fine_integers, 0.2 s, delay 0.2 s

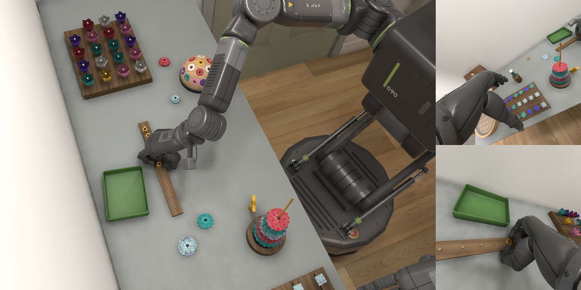R 699 -243 4, 11 9 -99, 72 -69 2, 10, tips 17 29 106, 17 65 108, 6 44 74, -10 40 66, -21 39 60. L 534 277 293, -2 -8 -100, -98 20 0, 96, tips 15 12 123, 21 -106 124, 4 -106 125, -13 -107 122, -28 -104 102. Camera 901 168 978, -34 -34 -88, -82 56 9
69857,-24314,374,-28479,-12169,-2119,1016,1731,2914,10609,1748,6494,10766,618,4367,7384,-968,4010,6624,-2111,3926,5979,53374,27668,29313,19410,-23857,833,9600,1506,1200,12308,2108,-10565,12424,400,-10618,12530,-1252,-10691,12154,-2812,-10437,10222

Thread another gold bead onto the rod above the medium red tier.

69879,-24318,348,-28482,-12167,-2115,185,1731,3414,10609,1882,5688,10795,645,4351,7397,-971,3981,6615,-2134,3929,5961,53414,27665,29280,19412,-23858,824,9600,1506,1200,12308,2108,-10565,12424,400,-10618,12530,-1252,-10691,12154,-2812,-10437,10222
